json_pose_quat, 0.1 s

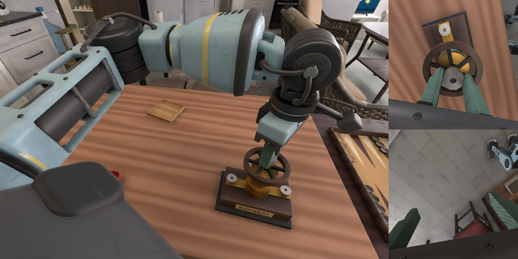R 14 -527 1052, 0 0 -100, 0 100 0, 110. L 489 93 978, 0 -1 -100, -100 8 0, 31. Base. Head 40 42. Camera 188 53 1289, 57 47 -67, 64 -77 0
{"right": {"position": [0.014, -0.527, 1.052], "rotation": [0.000, 0.000, -1.000, 0.001], "gripper": 0.110}, "left": {"position": [0.489, 0.093, 0.978], "rotation": [0.003, 0.677, -0.736, 0.002], "gripper": 0.031}, "base": [0.000, 0.000, 0.000], "head": [0.692, 0.734]}

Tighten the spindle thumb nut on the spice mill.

{"left": {"position": [0.490, 0.093, 0.978], "rotation": [-0.005, 0.478, -0.878, 0.006], "gripper": 0.000}, "head": [0.690, 0.734]}
